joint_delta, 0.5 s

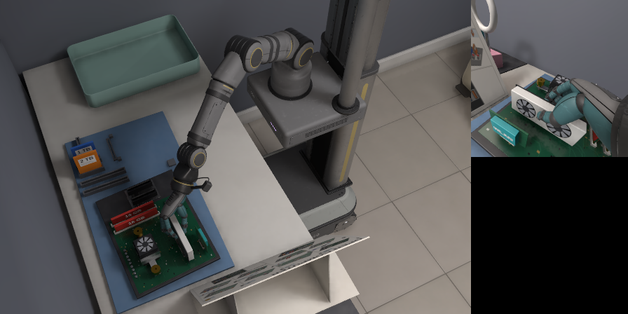R joints -20 51 14 74 12 7 15, 599 363 83, -1 52 -85, 99 12 6, 13, tips 15 26 105, 20 52 106, 4 51 105. Torso joints 516. Base. Camera 723 1065 1398, -23 -54 -81, -91 42 -2

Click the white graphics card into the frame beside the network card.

R499498499500500502501504t500498500i499503500m500503500 B500500500
